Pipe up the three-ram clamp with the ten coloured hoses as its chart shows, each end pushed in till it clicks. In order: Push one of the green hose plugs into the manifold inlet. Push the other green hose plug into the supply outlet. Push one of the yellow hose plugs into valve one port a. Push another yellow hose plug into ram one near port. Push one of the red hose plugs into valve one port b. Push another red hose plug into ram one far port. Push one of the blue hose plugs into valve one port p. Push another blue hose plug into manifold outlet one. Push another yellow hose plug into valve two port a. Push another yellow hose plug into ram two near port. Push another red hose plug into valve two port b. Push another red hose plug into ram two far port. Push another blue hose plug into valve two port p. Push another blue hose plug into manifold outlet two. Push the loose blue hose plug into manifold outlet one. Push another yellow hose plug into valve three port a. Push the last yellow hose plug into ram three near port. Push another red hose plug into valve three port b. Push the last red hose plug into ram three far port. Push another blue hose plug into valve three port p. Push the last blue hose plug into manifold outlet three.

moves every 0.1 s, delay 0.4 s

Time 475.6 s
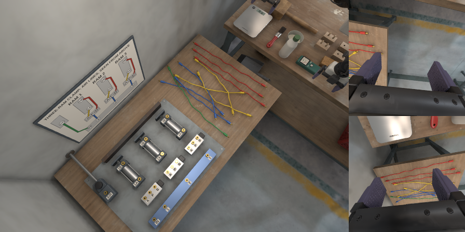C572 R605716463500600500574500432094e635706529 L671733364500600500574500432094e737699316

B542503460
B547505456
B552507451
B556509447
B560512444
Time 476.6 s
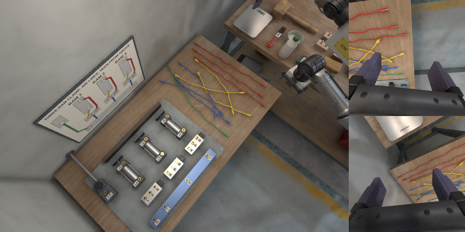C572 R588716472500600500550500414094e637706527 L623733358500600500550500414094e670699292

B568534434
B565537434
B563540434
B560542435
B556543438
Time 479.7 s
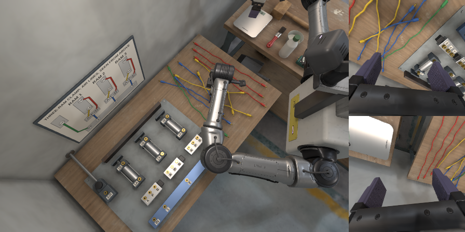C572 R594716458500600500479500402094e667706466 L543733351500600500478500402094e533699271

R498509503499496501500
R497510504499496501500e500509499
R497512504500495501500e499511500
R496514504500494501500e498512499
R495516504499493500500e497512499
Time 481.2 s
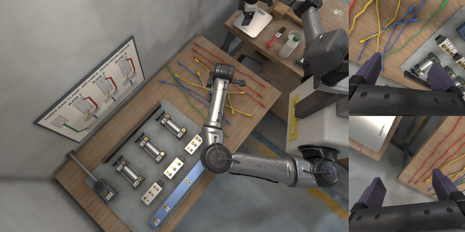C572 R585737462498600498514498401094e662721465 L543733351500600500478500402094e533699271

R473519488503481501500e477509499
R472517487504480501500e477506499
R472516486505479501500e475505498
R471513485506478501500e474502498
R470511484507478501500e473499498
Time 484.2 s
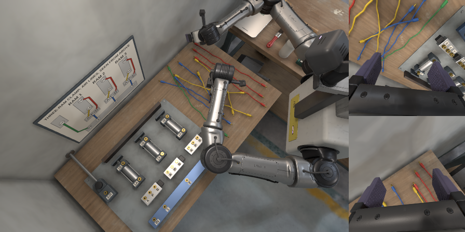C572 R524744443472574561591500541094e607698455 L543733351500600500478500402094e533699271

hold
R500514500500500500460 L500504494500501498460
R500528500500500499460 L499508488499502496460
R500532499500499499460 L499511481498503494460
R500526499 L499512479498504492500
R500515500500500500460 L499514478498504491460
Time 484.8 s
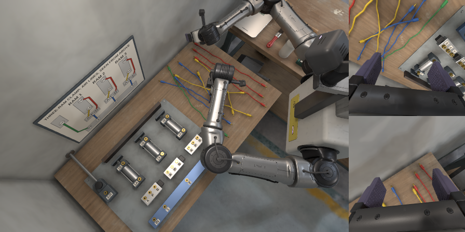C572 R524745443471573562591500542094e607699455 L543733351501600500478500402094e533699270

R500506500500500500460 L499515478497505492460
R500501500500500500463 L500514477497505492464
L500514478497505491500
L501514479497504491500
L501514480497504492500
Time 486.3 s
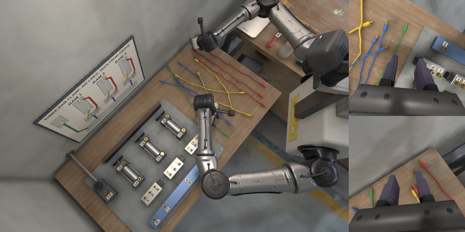C572 R524756443471573562591499543035e605704455 L545755320541589480455500411035e533713247

L511512492495505493500e499495505
L512510494495504493500e499498506
Re500498500 L515511496495504493500
L517510497495505493500
L518511499495505492500e500507511
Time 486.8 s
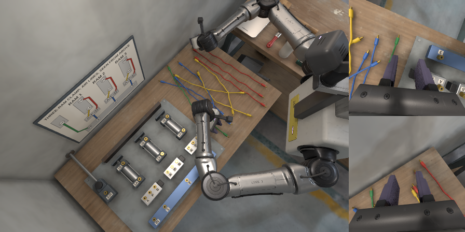C572 R524756443471573562591499542035e605704455 L549760314550581470449500414035e533712247

L518512500495504492500e499501515
L518512501495504493500
L518513500495505493500
L518517500495504493500
L517519500495504494500
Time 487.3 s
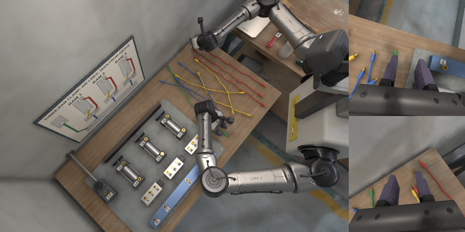C572 R524756443471573562591499542035e605704455 L557766312557571459442500419035e533715252

L513518500496503496500
L508517500497502497500
L504515500
L502513500500501499500
L501507500
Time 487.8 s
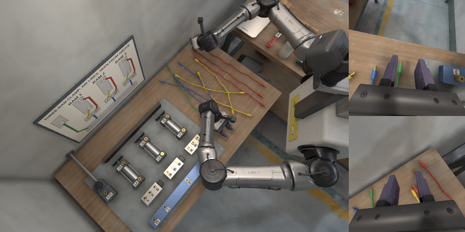C572 R524756443471573562591499542035e605704455 L566774313562560449436500423035e534722259

L501503500500500500500
L500500500
hold
L500501500500500500483
L500509501500499500500
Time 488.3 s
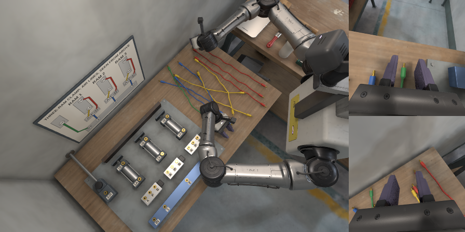C572 R524756443471573562591499543035e605704455 L568781313562557447435500424035e535726260

L500518502500498500500
L500519501
L500516500500499500500
L500512500
L500509500
L500505500
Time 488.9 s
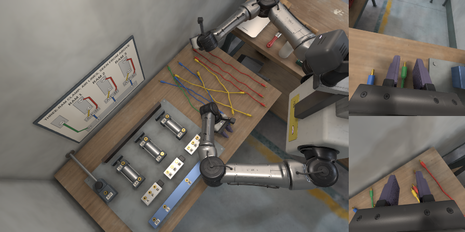C572 R524756443471573562591499542035e605704455 L568786313563557448436500423018e536730261

hold
hold
L500502501
L500503501
L500504500
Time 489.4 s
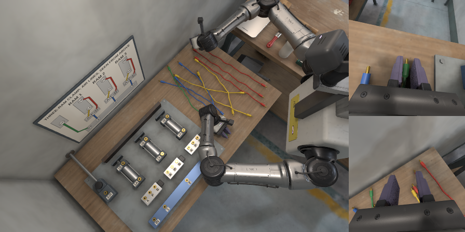C572 R524756443471573562591499542035e605704455 L568790313563557448436500423018e537732262

Le499497502
hold
hold
L500502501
L500501500501500501481
hold
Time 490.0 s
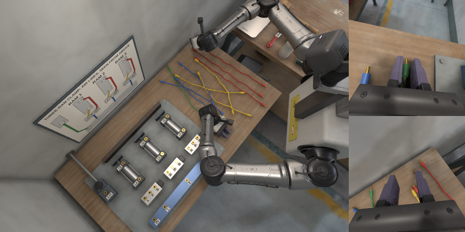C572 R524756443471573562591499542035e605704455 L568790313563557448436500423018e536731262

hold
L500501501500500500500
hold
hold
L500501500
hold
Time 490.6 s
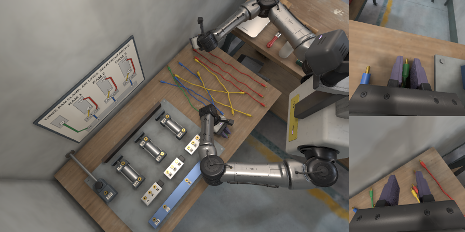C572 R524756443471573562591499543035e605704455 L568790313563557448436500423013e536731262

hold
hold
hold
R488501492501500501500 L500498500503500503500
R476503484503500502500 L501495500506500507500
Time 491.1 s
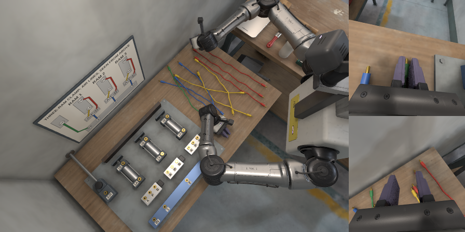C572 R524756443471573562591499542035e605704455 L568790313563557448436500423011e536731262

R466507477505500503500 L500492499509500510500
R463512475506500503500 L499493498510500511500
R463518475506500502500 L500495499510500512500
R464522476505500502500 L500496500510500512500
R466525478505500503500e468515466 L500498501509499511500
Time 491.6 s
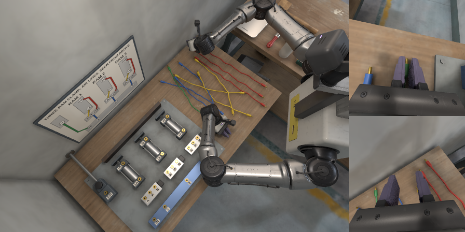C572 R514758436469569565591500542035e597705449 L568788313556568453436500423011e535728259

R468528479505500503500e470517464 L500499501508499509500
R470530480505499502500e473520463 L500499500505500506500
R473531482504499502500
R479526486503500502500
R485520490502500502500
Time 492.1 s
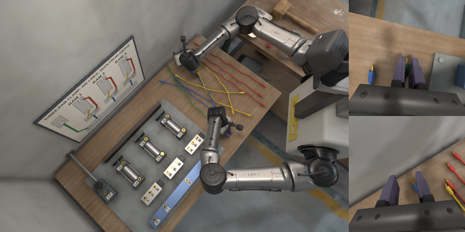C572 R497769425467562571591500542035e579713431 L568787313543583465437500423011e534722253

R492511495
hold
R500500501
hold
hold
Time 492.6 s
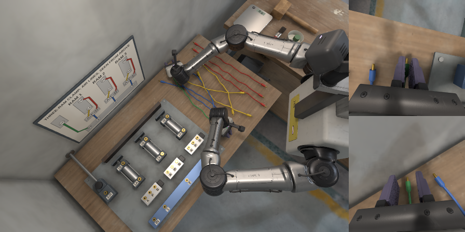C572 R487781418465558574591500542035e571722417 L568786313541585466436500423011e534722252

R498510502499500499483
R497518505
R498521504499500499500
R499516501
R500513500
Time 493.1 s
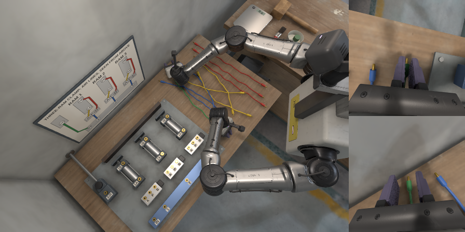C572 R487784419466559574591500542035e571723417 L568786313541585466436500423011e534722252

R500509500
R500505500
hold
hold
hold
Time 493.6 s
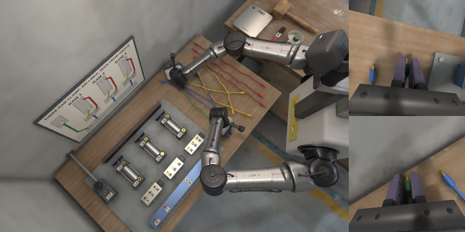C572 R486790420466559573591500542018e570728414 L568786313541585466436500423011e534722252

R500503500
R500501500499500500482
hold
R500501500500500500500
L500500500
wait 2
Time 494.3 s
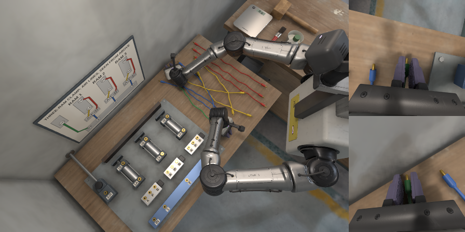C572 R487790420466559573591500542013e570728414 L568787313541585466436500423011e534722252

hold
R500492499494501498500 L500496500502500502500
R501482499489502495500 L500492500504500504500
R502474499485504494500 L498488501505500506500
R504474499484506493500 L498485502505500506500
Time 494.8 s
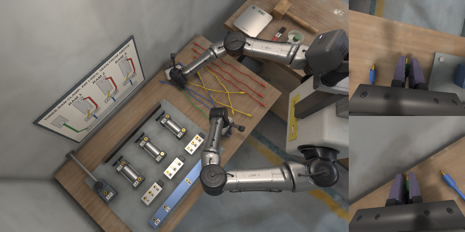C572 R487790420466559573591500542011e570728414 L568787313541585466436500423011e534722252

R506474498484508494500 L498482503506500507500
R507477498485510495500e501484507 L497481503506501507500
R508480498486513496500 L496480503506501508500
R509481499487514496500 L496479504507501507500
R510483498488515497500 L495477506507501507500
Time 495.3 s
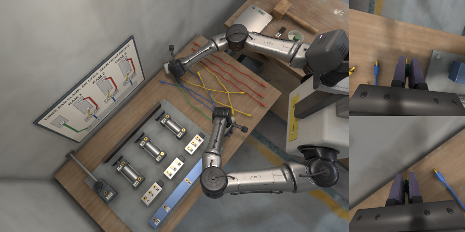C572 R488779419479578558594500534011e572720420 L568780314532591473436500423011e534717249

R510486498489516498500 L493476507506501507500
R511488498490517499500 L492475509506501507500
R512489499491517500500 L491475509506501507500
R512490499492517500500 L491474510505502506500
R512491499492517500500 L491475510505502505500e500480501
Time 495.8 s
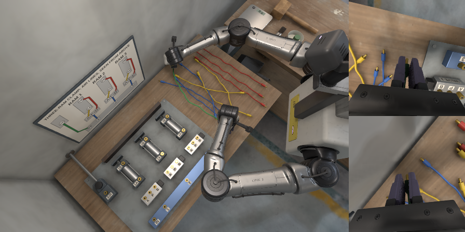C572 R494769418498592540600500506011e572715422 L565767317518597485435500424011e533708247

R512492498492518501500 L490475511505502505500
R512493499492518502500 L489476512504502505500
R513495498492517502500 L490477512504502504500
R513493499492517503500 L490476512504502504500
R513493498493517503500 L488476512503502504500
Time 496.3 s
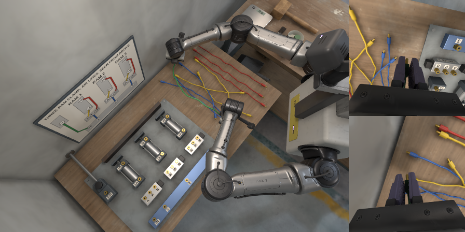C572 R499764417506596527598500478011e575713426 L560755321508599493433500426011e533699247

R513494498493518504500 L488477513503502503500
R513494498493518505500 L488477514503502503500
R514495499492517505500 L487478514503502503500
R514495499493517505500 L486479515504503504500
R514496498493517505500 L486480515504503504500
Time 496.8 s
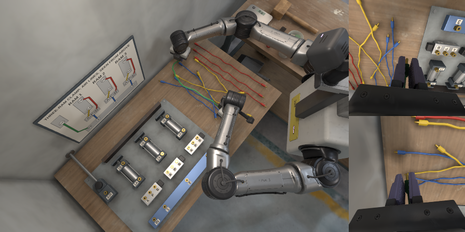C572 R507760416506599510584500445011e581715434 L554741328501600500430500429011e533692249

R513495497494517506500 L485481516505503504500
R514496497494517507500 L484482516505503505500
R514496497494517508500e521501518 L484482517505503505500
R515497498495517507500 L483483518506503505500e503491507
R514496498495516507500 L483485519506503505500
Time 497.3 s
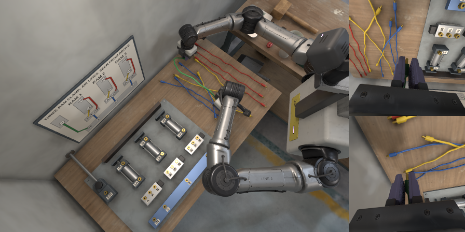C572 R514758415497600497563500422011e591718443 L546731336494600507426500433011e534686252

R514495497496516508500 L482485519507503506500
R514497496496517509500 L481487519507503506500
R514497496497517509500 L481488520507503506500
R514497497497517509500 L481489520507503506500
R514497497498517509500 L481490521508503505500
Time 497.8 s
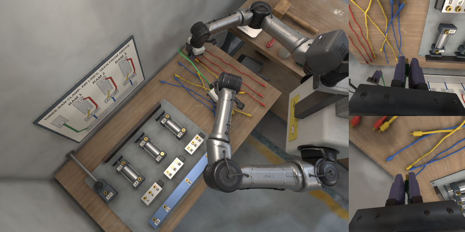C572 R521756414482598492539500408011e603719452 L538723345486598517423500436011e535683256

R514498496499516509500 L480491520508503505500
R514498495499516509500 L480492520508504506500
R514497495500517509500 L481493520508504506500
R514498496500517509500 L481494520508503506500
R514498495501517509500 L481495519508503505500e500502507
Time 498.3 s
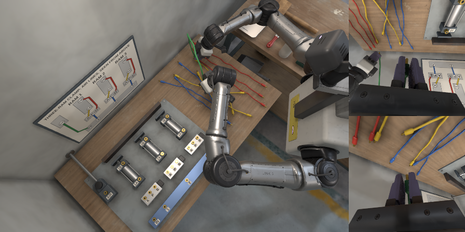C572 R529754412463593498507500400011e613720457 L527717356478592531419500441011e534684260

R514498495502516509500 L482496518508503505500e500502506
R512498495502515509500 L485496516507503504500e499506506
R510499496502513508500 L488498513505502504500e499506505
R506499498501508504500 L492499507503501502500
R502500499
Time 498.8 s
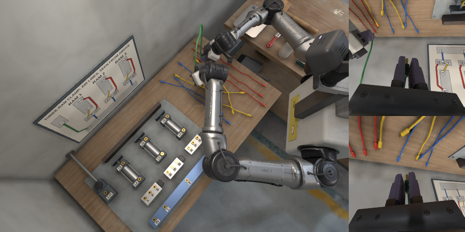C572 R536753410450586511479500402011e619722459 L518715366472585544416500446011e534685264

R500500500500501500500
hold
hold
hold
hold
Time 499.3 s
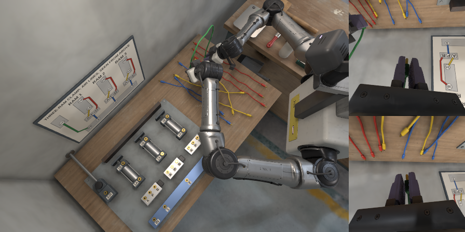C572 R538753409446582519467500406011e619723459 L514714369470582549415500448011e534687265

B500500501
B501501506
B502502515
B502504526
B503506537
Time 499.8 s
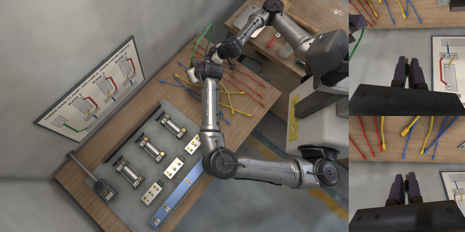C572 R538753408446582519467500406011e619723459 L514714369470582549415500448011e534687265

R500500498 L500500499 B505508547
B506509555
B507510563
B508511570
B510512575
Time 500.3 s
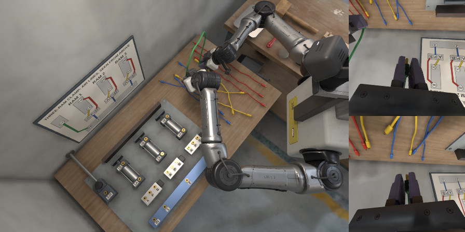C572 R528753395444582513477500403011e602723453 L508714353465582545421500439011e538687252

B511512579
B512511582
B513511583
B514510583
B514509582
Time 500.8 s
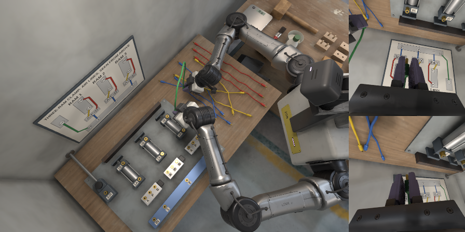C572 R503753351443582497505500400011e563723432 L496714305454582534441500419011e552687220

B513508579
B513507574
B513505569
B512504562
B510504554
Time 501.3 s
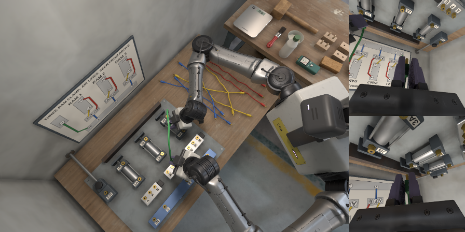C572 R490753302446582480534500406011e523723396 L497714256446582519468500405011e575687191

B508503545
B506501536
B505500526
B503500515
hold
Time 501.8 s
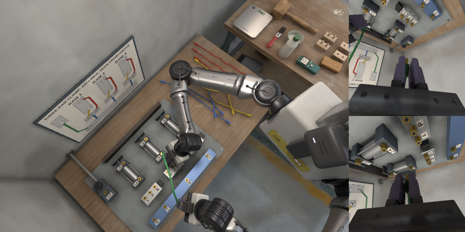C572 R489753270451582470551500414011e501723365 L504714226444582508486500401011e596687176

hold
hold
hold
hold
hold
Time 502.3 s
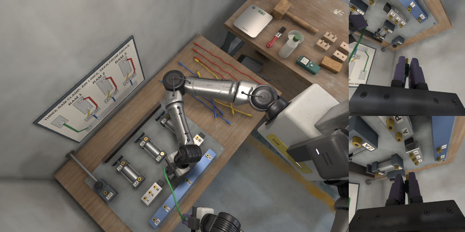C572 R489753262453582468556500417011e497723357 L507714219443582505491500400011e601687173

hold
hold
hold
R484502495 L487504492
R467505491 L473510485
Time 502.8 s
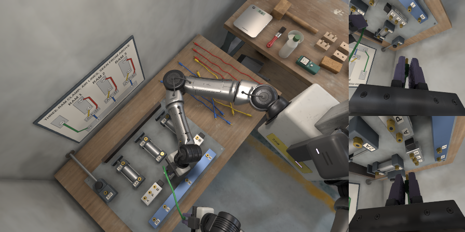C572 R489753263453582468556500417011e497723357 L506714220443582505491500400011e601687173

R454506488 L463517480
R449506486 L460523479
R447507486 L464532481
R447508486 L470539485e483522516
R447508486500500501500 L478545490e489522512
R447508485e495499473 L485550494
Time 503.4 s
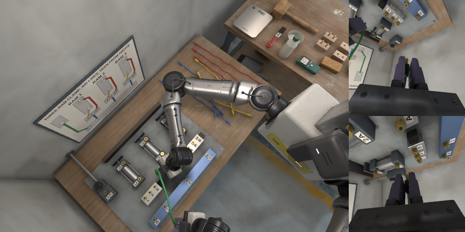C572 R472755258453582468556500417011e496724354 L493720212444583506491500400011e594693178

R448508485 L491553497
R447508485 L493553499500499501500
R448509485 L493552501
R448508484 L491551502
R452509484 L487546501
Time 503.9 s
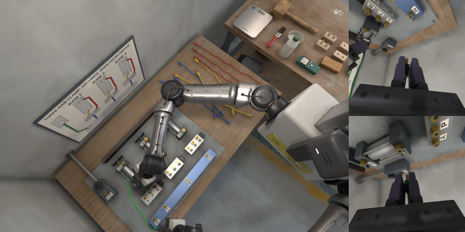C572 R447759250453582468556500417011e494724341 L483741207444582505491500400011e588706185

R458511485 L484540501
R471512489 L487530501
R484513493 L493521501
R494510497 L498510501
R499504498 L500504500
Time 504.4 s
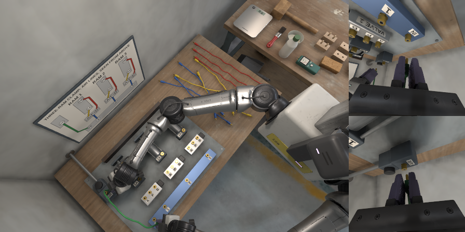C572 R421764242453582468556500417011e495725318 L477767207443582505491500400011e583721194

hold
hold
hold
hold
R500503500 L498503501
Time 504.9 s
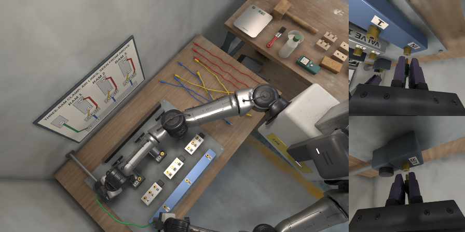C572 R415768240452582468556500417011e496725311 L475775208443582505492500400011e582724198

R499506501 L497505502
R499508501 L498507503
R499507501 L499506502
R500508500 L500508500
R500509500 L500509500
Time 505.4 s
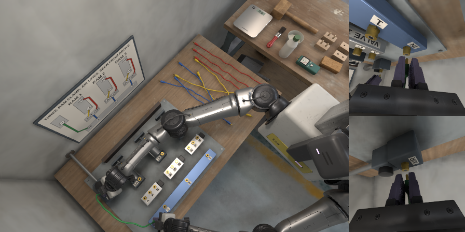C572 R415770240452582468556500417011e496726310 L474776208443582505492500400011e581725200

R501507500 L500508500
R501506500
hold
hold
hold
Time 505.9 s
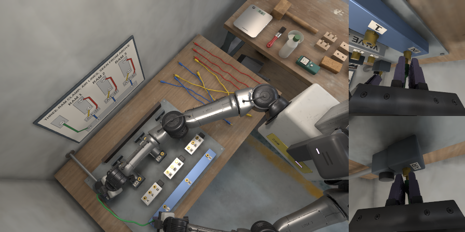C572 R415772240452582468556500417011e497727310 L474779208442582505492500400011e581727201

R501508500 L501507500
R502512501 L502512500
R503514501 L502515500
R503516502 L503517500
R503516502 L504517500499500498500
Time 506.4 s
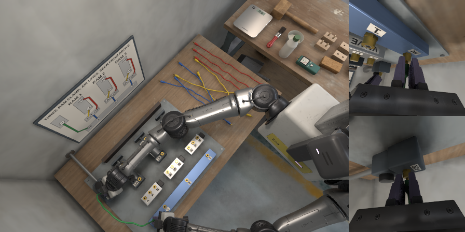C572 R415773240452582468556500417011e497727310 L474779208442582505492500400011e581727201

R504512502
L505516500
R504511502 L505515500e497501507
R502505501 L503509500
R501499500 L501503500
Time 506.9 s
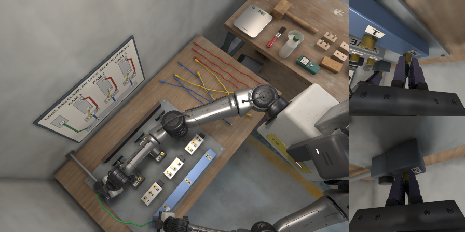C572 R415774240451581467556500417011e497729311 L474780208440580505491500400011e582728200

R500498500 L500501500
hold
hold
hold
R500499500 L501499500
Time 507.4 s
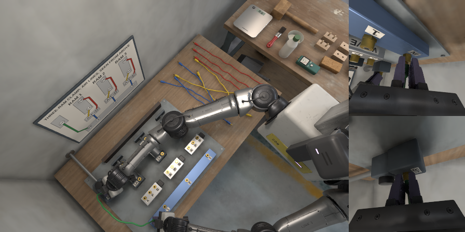C572 R415774240452582468556500417011e497728309 L474780208442581505491500400011e581727201

R500501500 L501496500
L501491500
L500488500
L500491500
hold
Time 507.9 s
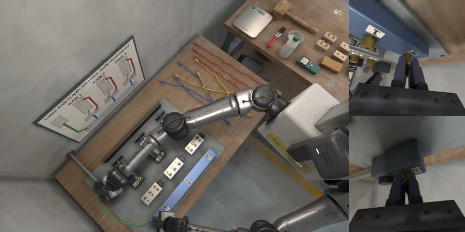C572 R415774240452582468556500417011e497728309 L474779208443582505492500400011e581726201

hold
hold
hold
hold
hold
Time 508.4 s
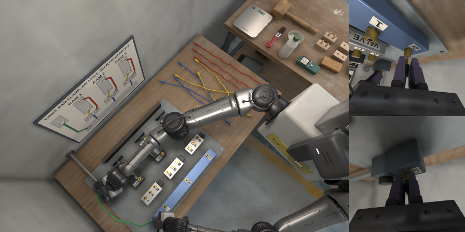C572 R415774240452582468556500417011e497728309 L474776208443582505491500400011e581725200

L500502500
L500505500
L500509500
L500510500
L500507500
hold
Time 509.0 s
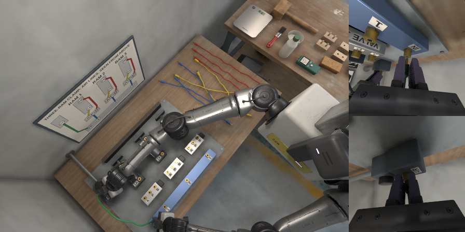C572 R415774240452582468556500417011e497728309 L474778208443582505491500400011e581725201

hold
hold
L502508500
L504512500
L505515500
L505517500
